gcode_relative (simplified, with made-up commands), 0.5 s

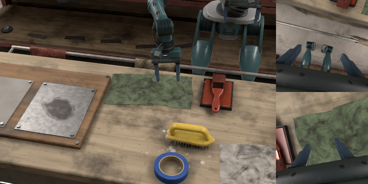R 675 -227 923, 22 13 -97, 9 -99 -12, 68. L 416 25 1057, 0 0 -100, 0 -100 0, 110. Camera 1872 -55 1902, -73 -18 -66, -22 98 -2

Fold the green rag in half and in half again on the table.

T1 G91 G1 X-5.5 Y43.9 Z-23.6 A-5.6 B0.5 C-0.1 S68.3
T2 G91 G1 X0.0 Y-0.1 Z0.0
